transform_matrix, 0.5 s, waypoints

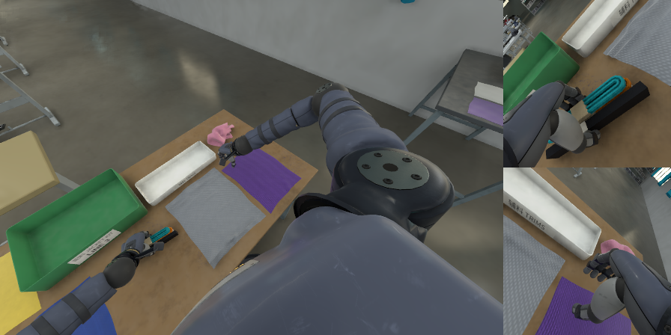R 553 -267 83, 2 0 -100, 99 14 2, 55, tips 14 12 124, 21 82 126, 4 82 125, -13 82 122, -27 85 109. L 454 190 16, 1 0 -100, -99 13 -1, 38, tips 16 -21 124, 21 -74 125, 4 -73 125, -13 -75 122, -28 -74 109. Base. Head -40 56. Camera 105 -46 750, 43 -36 -83, -64 -77 0
right matrix: -0.144 0.989 0.024 0.553 0.990 0.144 0.004 -0.267 0.000 0.024 -1.000 0.083; gripper: 0.055; thumb: 0.014 0.012 0.124; index: 0.021 0.082 0.126; middle: 0.004 0.082 0.125; ring: -0.013 0.082 0.122; little: -0.027 0.085 0.109
left matrix: -0.133 -0.991 0.011 0.454 -0.991 0.133 -0.002 0.190 0.001 -0.011 -1.000 0.016; gripper: 0.038; thumb: 0.016 -0.021 0.124; index: 0.021 -0.074 0.125; middle: 0.004 -0.073 0.125; ring: -0.013 -0.075 0.122; little: -0.028 -0.074 0.109
base: 0.000 0.000 0.000
head: -0.695 0.976

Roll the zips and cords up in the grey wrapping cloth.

right matrix: -0.150 0.988 0.028 0.553 0.989 0.150 0.001 -0.267 -0.004 0.027 -1.000 0.083; gripper: 0.056; thumb: 0.015 0.011 0.124; index: 0.021 0.081 0.126
left matrix: -0.132 -0.991 0.012 0.454 -0.991 0.132 -0.002 0.190 0.001 -0.012 -1.000 0.034; gripper: 0.023; thumb: 0.015 -0.034 0.122; index: 0.021 -0.068 0.124; middle: 0.004 -0.069 0.123; ring: -0.013 -0.074 0.122
